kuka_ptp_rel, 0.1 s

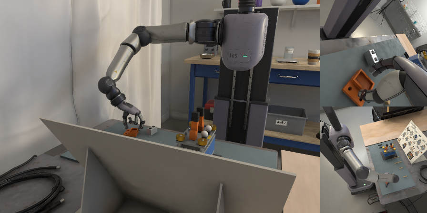R joints 91 73 48 77 140 68 52, 363 -359 773, 0 0 -100, -30 95 0, 41, tips 13 12 105, 20 66 105, 5 66 105, -8 33 55. Torso joints 775. Base. Camera 1098 141 1146, -85 -43 -31, -45 89 0

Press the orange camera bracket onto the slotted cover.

PTP_REL {A1 -0.59, A2 -0.36, A3 -0.01, A4 -0.44, A5 0.43, A6 -0.29, A7 -0.49}
GRIP(41.4)
